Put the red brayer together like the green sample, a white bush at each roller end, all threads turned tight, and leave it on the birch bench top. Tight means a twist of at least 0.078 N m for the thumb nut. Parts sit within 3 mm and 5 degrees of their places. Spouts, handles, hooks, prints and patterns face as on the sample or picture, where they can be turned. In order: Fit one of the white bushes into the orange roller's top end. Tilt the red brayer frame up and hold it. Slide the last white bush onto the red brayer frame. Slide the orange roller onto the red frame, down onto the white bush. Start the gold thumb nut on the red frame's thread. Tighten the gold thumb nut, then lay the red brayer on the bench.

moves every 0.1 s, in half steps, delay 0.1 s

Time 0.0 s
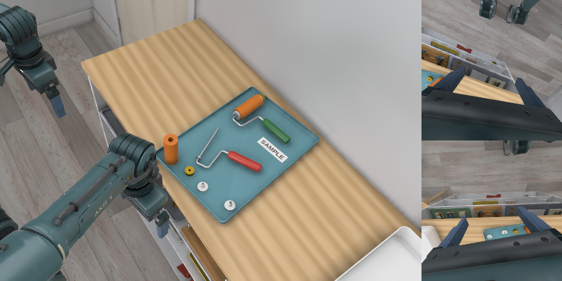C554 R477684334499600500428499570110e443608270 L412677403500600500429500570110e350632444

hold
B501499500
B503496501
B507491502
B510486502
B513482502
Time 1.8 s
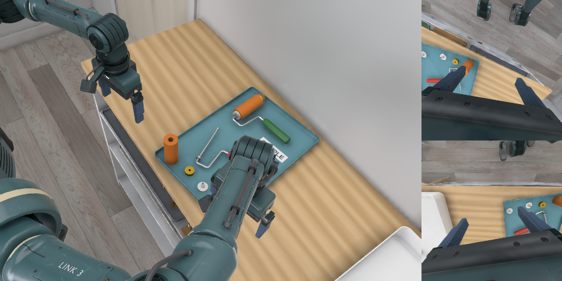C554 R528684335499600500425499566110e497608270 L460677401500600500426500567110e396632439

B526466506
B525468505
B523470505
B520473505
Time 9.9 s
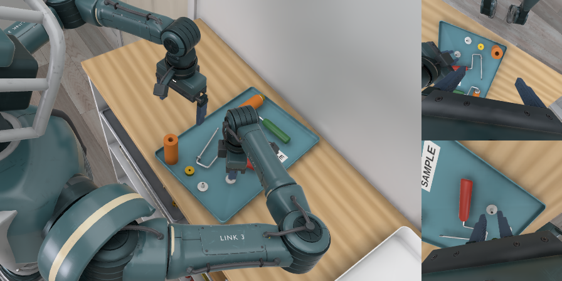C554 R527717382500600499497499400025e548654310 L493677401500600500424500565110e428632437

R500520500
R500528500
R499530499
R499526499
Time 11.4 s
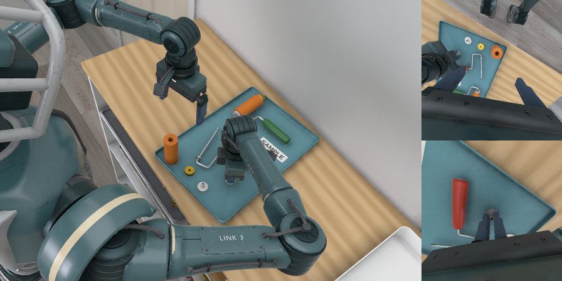C554 R527725382500600499497499400010e547657310 L493677401500600500424500565110e428632437

hold
R500500500500500500497
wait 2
R499492501 L500500503502508489460
R497480503501498501500 L499500507504518471460
R491466508509494508500 L498498514507530450460
R482458514515488516500 L497496519509536433460
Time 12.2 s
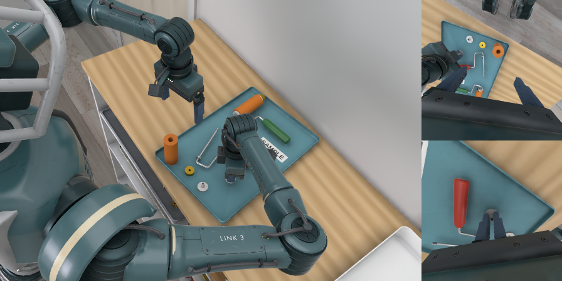C554 R527723382499600500498500400010e547656310 L493677401509600501428506569099e424633439

R470454524524480524500 L494492519508536427460
R459456534533476532500 L490490520507532429463
R454458537540472536500 L487490521507528432500
R453458538543472536500 L484490521509524436500
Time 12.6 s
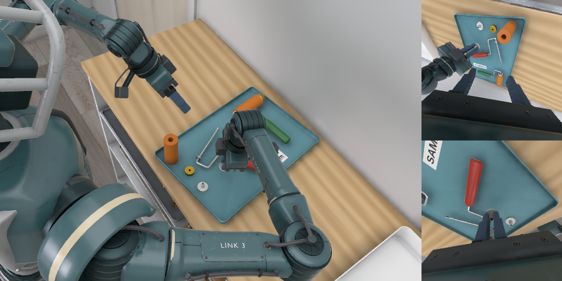C554 R521714387481597516509518402010e548656305 L492675406557582498458531585063e400642450

R453456538547472534500 L483490522512520441500
R454454537549474533500 L483490525514516445500
R454452537553476531500 L483490525520514448500
R454452537554478529500 L485492526525514450500
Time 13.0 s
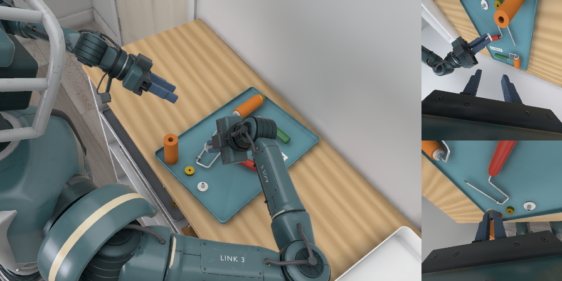C554 R511705395453579539519552417010e547660299 L488673411586550493487536592044e375655450

R455452535555480528500 L488496529531514456500
R455450535557482526500 L488498532537514458500
R458450535557486526500 L488498532543514461500
R459450534557488524500 L489500530549516463500
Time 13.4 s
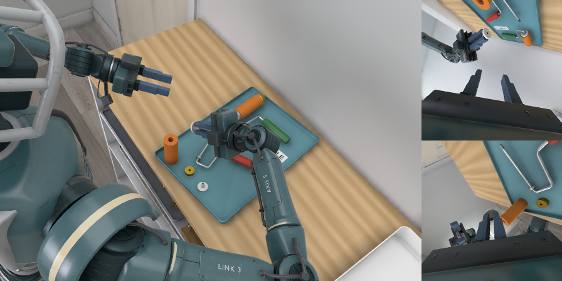C554 R501694402432547557514584448010e544669296 L485672417597521491506515599044e360663445

R461452529555492522500 L490502526554518463500
R466456526551494521500 L491504519557520465500
R476468518538496515500 L498510506560524468500
R485480511525498508500 L507512493562530469500
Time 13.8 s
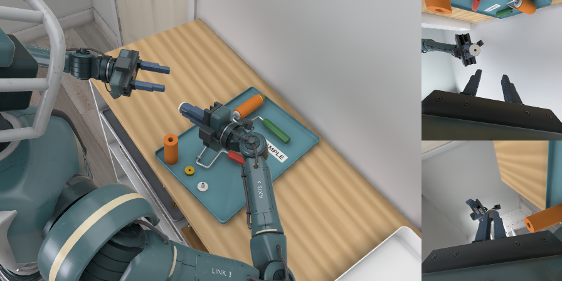C554 R493683409423510563500599485010e538683299 L483672422598499482517474595044e354671440

R493490505 L513518482562534469500
R499498501504500501500 L517522475561536471500e547528504
L515522474562536472500
L513520477561534474500
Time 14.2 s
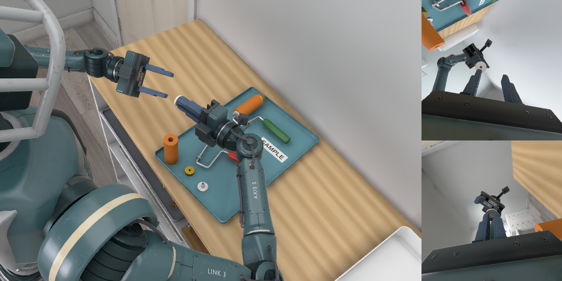C554 R491681410423499563496600497010e535688301 L485676420590492457526430567044e361676440

L509516481550528480500
L505510488532520488500
L502504494515510495500
hold
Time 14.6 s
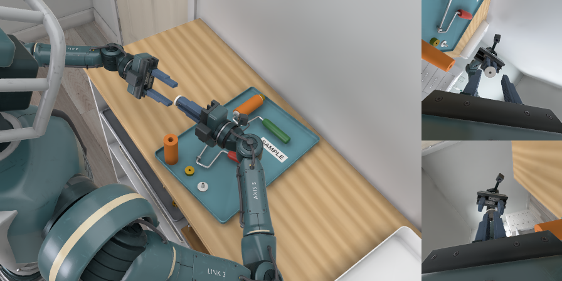C554 R491681410423499563496600497010e535688301 L487679416578498437523408532044e370677442

hold
hold
L503500497500500500500
L507500493500502500500
L513500485
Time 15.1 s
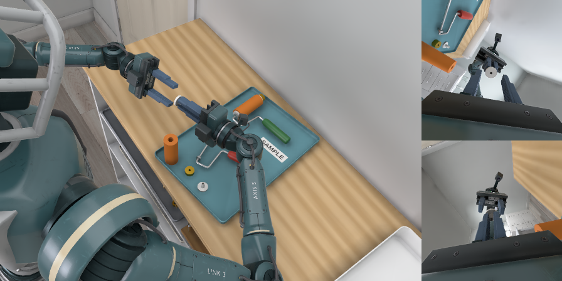C554 R491681410423499563496600497010e535688301 L488679415577499436523407529044e371677442

L519500482500502500500
L517500483500502500500
L515500489
L508500494
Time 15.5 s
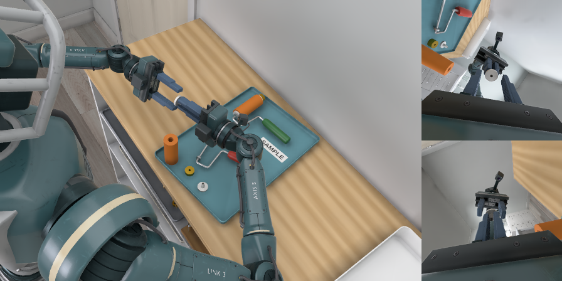C554 R491681410423499563496600497010e535688301 L491679412576499435524407529044e374678442

hold
hold
L500500500500500500477
hold
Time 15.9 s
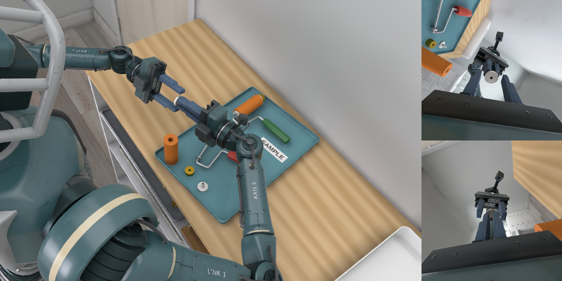C554 R491681410423499563496600497010e535688301 L492679411576499435524407529044e375678442

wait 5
L500500500500500500490
hold
hold
hold
hold
R500500500500500500512
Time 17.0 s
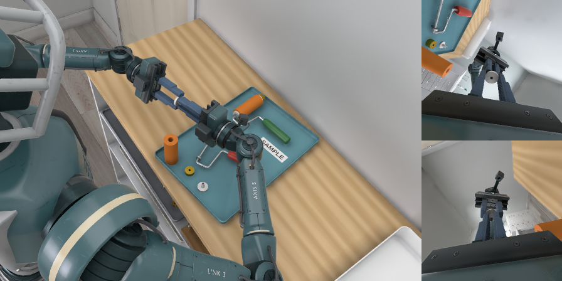C554 R491681410423499563496600497010e535688301 L492679411576499435524407529027e375678442

hold
hold
hold
R503500497 L496500502
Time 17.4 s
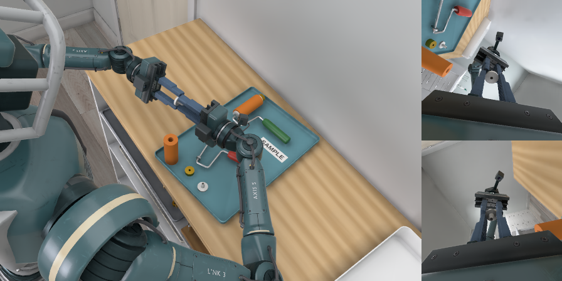C554 R491681410423499563496600497022e535688301 L492679411576499435524407529027e375678442

R509500492 L491500508
R519506488504498490522 L486502509509502502500
R532516483510496477500 L485506505522502506500
R541526481518492462500 L488510495536504511500
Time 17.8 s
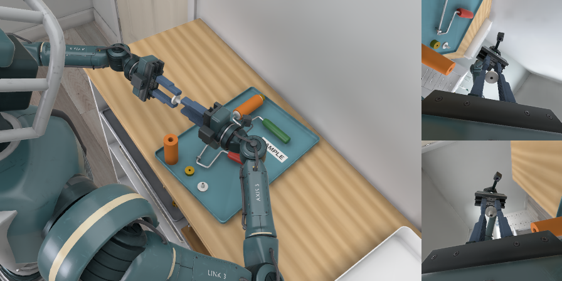C554 R494682408422502563501600499030e535687299 L490680412575503434525406525027e374677443

R546538485524488446500 L493514483548506516500
R548546489530484436500 L499516477558508519500
R548550489531480432500 L501518474559510521500
R549550487530476433500 L501516474559514521500
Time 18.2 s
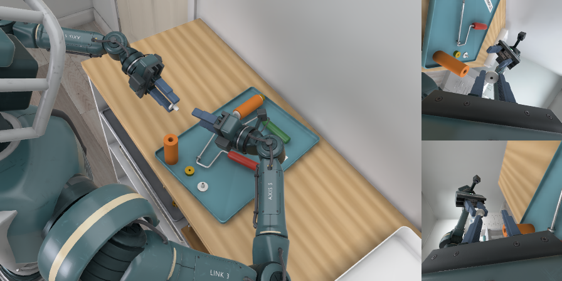C554 R504690405421522557539590520044e537684299 L489683409570535438536407489027e374664448

R550550489530470433500 L500516476559518523500
R549550490530466436500 L497518479558520525500
R549548490529462437500 L496520480555522525500
R550548489528458439500 L498520482554526527500
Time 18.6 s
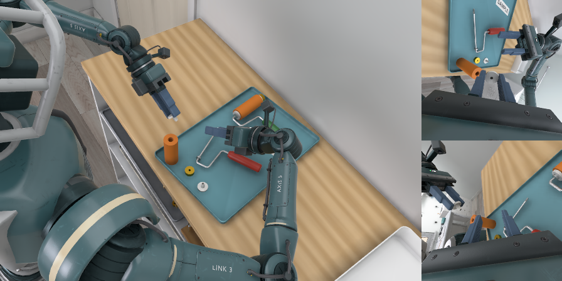C554 R514701403426547548567555549044e539681303 L488687403554570452546428447027e386646451

R550548489525454442500 L496522483551528530500
R549546487524454446500 L496524483548528530500e593438473
R546542487521454452500 L495522485546530533500
R538532491516462461500 L495520485543532533500
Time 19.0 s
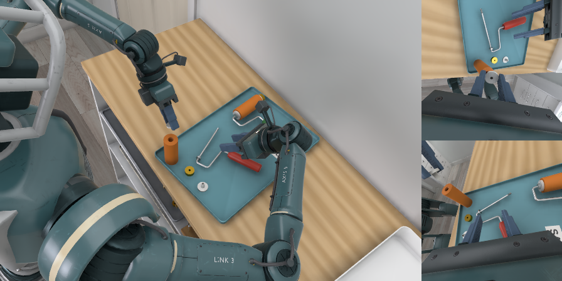C554 R525711400436568536560516578044e541678307 L488692399528592474543464417027e403632448

R525522496510474474500 L495518485537530533500
R515512498505486486500 L495514488531524528500
R506506500501494493500 L497508492521516519500
L497504497510510509500
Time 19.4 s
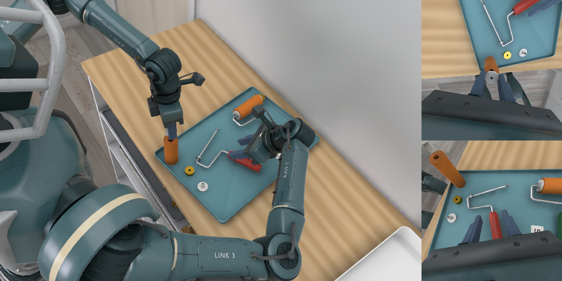C554 R530715399442576530547501588044e541676310 L487696397504600497529496405027e422624439

hold
hold
L501500499500500500500
hold
hold
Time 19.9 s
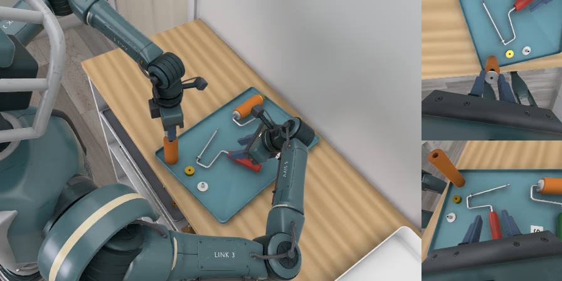C554 R530715399443576530547501588044e541676311 L486696397501600500527499404027e425624437

R500506500 L500502500
R500514500 L500508500
R499526499 L500514500
R500536500 L501520499
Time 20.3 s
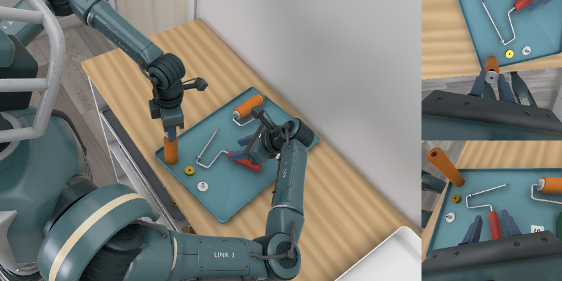C554 R530717399443576530547501588044e541676311 L486697396501600500527499404027e425624437

R500538500 L501522499
R500532500 L500520500
R500520500 L500516500
R500510500 L500510500
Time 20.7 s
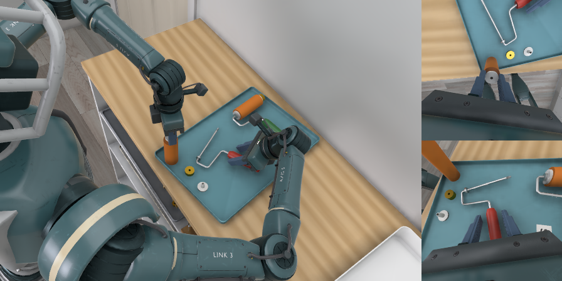C554 R530724399443576530547501588044e540679311 L486701396501600500527499404027e426626437

hold
hold
R500500500500500500460 L500500500
R500500500500500500460
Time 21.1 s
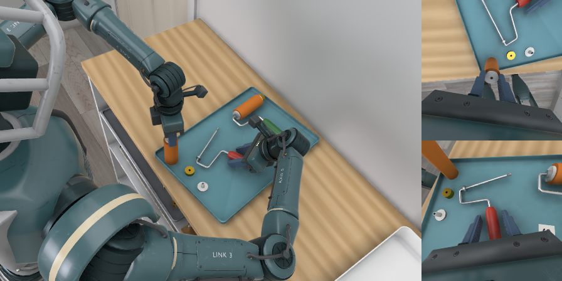C554 R530725399443576530547501588044e539679311 L486702396501600500527499404027e426627437

R500500500500500500460
hold
hold
hold
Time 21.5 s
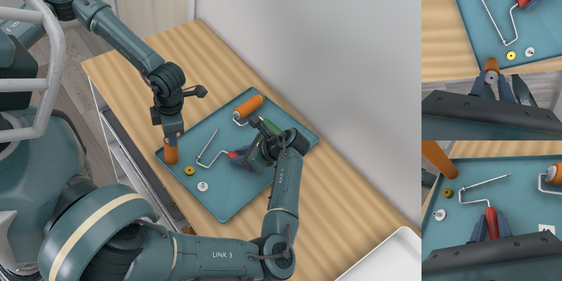C554 R530725399443576530547501588024e539679311 L486702396501600500527499404027e426627437

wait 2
R500492500 L500500500500500500513
R500482500503500500500
R501466501510500498500
R500458503517498496500
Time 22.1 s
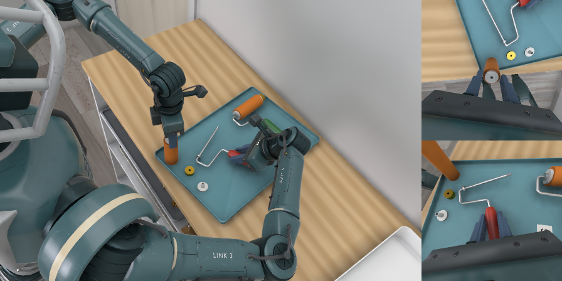C554 R530723399443576531547499588024e540679311 L486702396501600500527499404040e426627437

R502456504532498491500
R505458507546498487500
R505460507554498484500 L501494499
R503462508560498481500 L504486496501500499485
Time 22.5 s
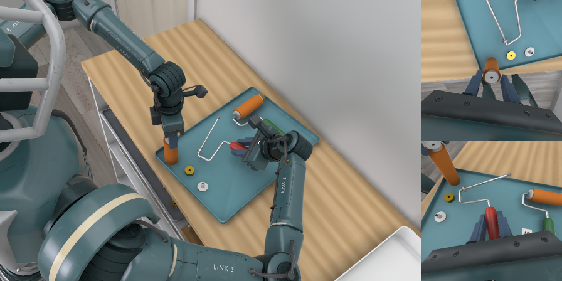C554 R530714401448569550545472585024e540679302 L486702396501600499527499404040e426627437

R505464507561498477500 L516484485502500491500
R507464507561502474500 L531490468503502481500
R510470504559506470500 L550504450507504471500
R510478501558508468500 L566518438509504463500
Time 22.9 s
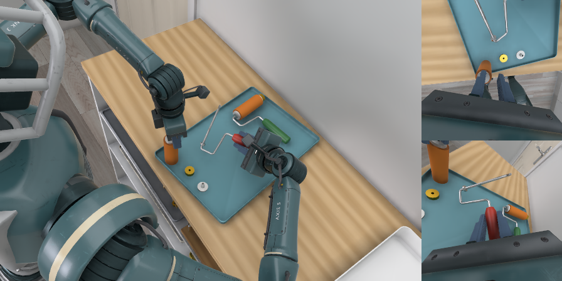C554 R532706402459549577536431563024e537682288 L491700392510599501526499403025e428625436

R511492499555510466500 L570530434512502457500
R511504499553514464500 L564540440511502454500
R510510501548516465500 L551550452510504458500
R508514500542514468500 L538556467509504463500e534540474
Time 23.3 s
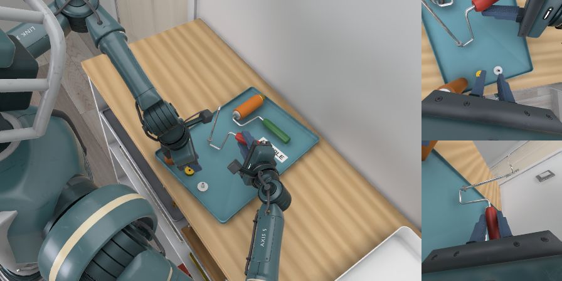C554 R534705402476522595519406527024e528691278 L505707379540591509524499403025e437627428

R506512500530510476500 L523548480507502471500e522538485
R504508498519508485500 L512532489503502481500e511530494
R501502501509504492500 L504516498e504516498
R500502500 Le501504499
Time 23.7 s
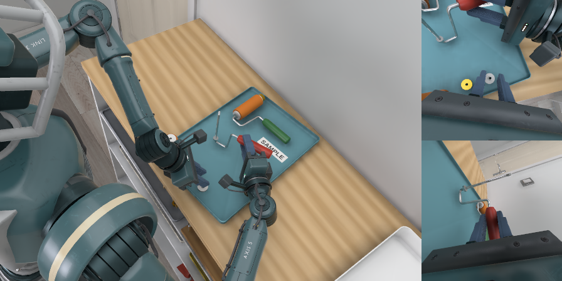C554 R535707402486506599506400507024e514703278 L509716375555582512522499402025e443635424

hold
L500500500
hold
hold
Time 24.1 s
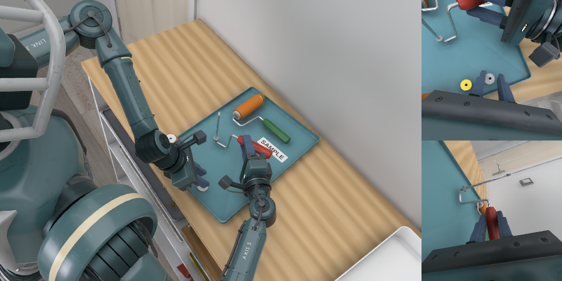C554 R535707402486505599505400506024e513704279 L510716375555582512522499402025e443635424

R500502500 L500504500
R500504500 L500510500
R500506500 L500520500
R500508500 L500526500501500499500
R500508500 L500528500
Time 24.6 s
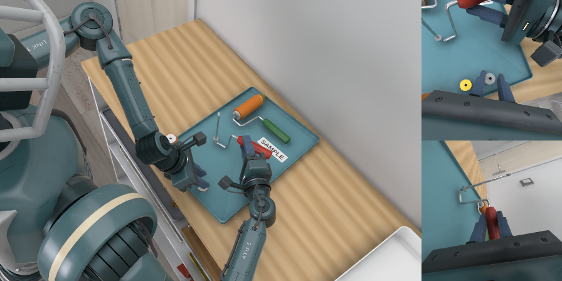C554 R535708402486505599505400506024e513705279 L510718375555582512522499402025e443637424

R500506500 L500524500
L499516501
L500508500
L500502500
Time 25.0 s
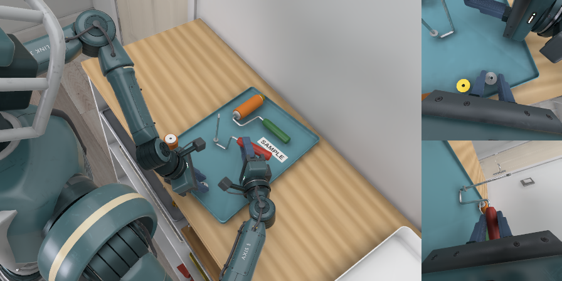C554 R536709402486505599505400506024e512705279 L510723375556582512522500402025e444641423

hold
L500498500500500500483
hold
L500500500
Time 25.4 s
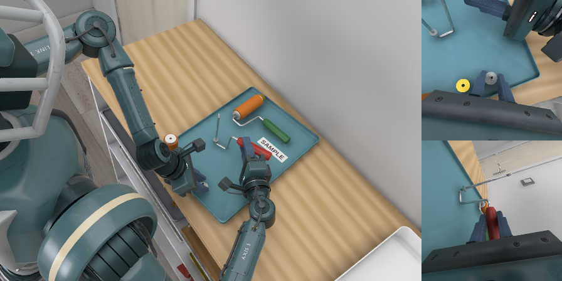C554 R536709402486505599505400506024e512705279 L510723375556582512522500402021e444641423

hold
L500500500500500500497
hold
L500500500500500500497
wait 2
L499492501
L500480503e497478503
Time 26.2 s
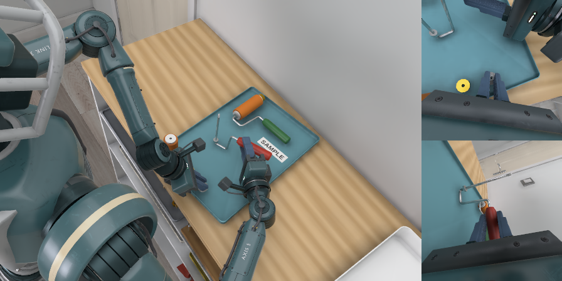C554 R536709402486505599505400506024e512705279 L510723375556582512522500402010e444641423

Re504498498 L502458513500502500500e489462509
L501440523500506500500e477450520
L502424537499508501500e462440531
R500498500500500497500 L504414549500510500500e454430531
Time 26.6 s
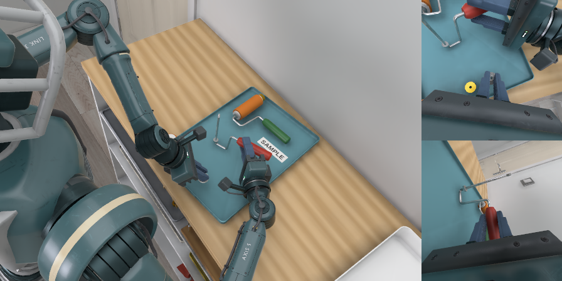C554 R536709402486505599506400506024e512705279 L510713378556582510519499402010e441634425

L505414555500512500500
L503418559500514500500
L504430571500514500500
L506446580500512500500
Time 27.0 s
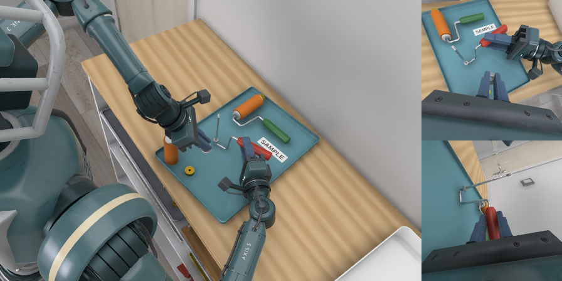C554 R536709402486505599504400506024e512705279 L511695391557582505510499401010e430620432

L508462585500510500500
L508474582500510500500
L504486562500508500500
L502492540500506500500
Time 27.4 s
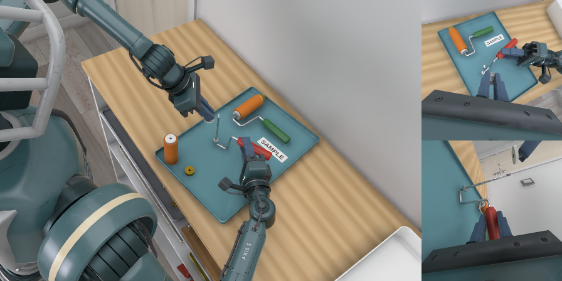C554 R536709402486505599504400506024e512705279 L512687408558582501503499400010e418617439

L501498517
L500500506
Le501492496
hold
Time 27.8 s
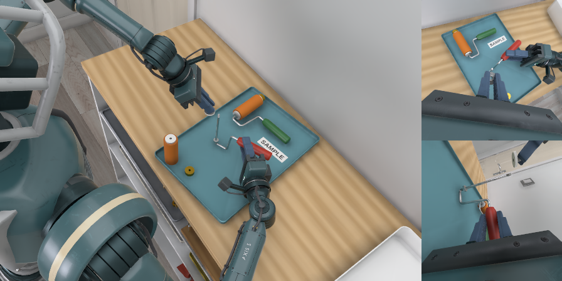C554 R536709402486505599505400506024e512705279 L512687411558582499501499400010e416618440

hold
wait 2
L506500500
L514502499
L523504499
